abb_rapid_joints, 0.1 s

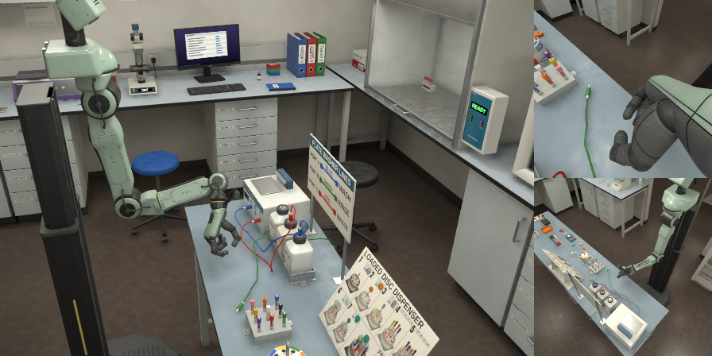R joints 8 0 107 -34 -108 148, 459 -194 117, 46 -31 -83, -85 -44 -31, 12, tips 22 34 129, 23 78 130, 8 53 90, -13 49 80. Torso joints 825. Base. Camera 126 -1668 1208, 27 84 -46, 95 -30 1
MoveAbsJ [8.1,0.0,106.9,-33.7,-108.0,148.2], vmax, fine, tool0;
g_MoveTo 12.5;
Set_thumb [22.2,34.0,129.0];
Set_index [23.2,78.2,130.3];
Set_middle [8.2,52.8,89.7];
Set_ring [-13.4,48.5,80.0];
Set_torso [825.4];
Set_base [0.0,0.0,0.0];

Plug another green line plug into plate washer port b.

MoveAbsJ [7.9,0.6,105.8,-33.7,-107.9,148.4], vmax, fine, tool0;
Set_index [22.8,78.6,130.0];
Set_middle [8.2,52.9,89.8];
Set_ring [-13.3,48.1,79.4];
Set_base [16.1,0.0,0.0];
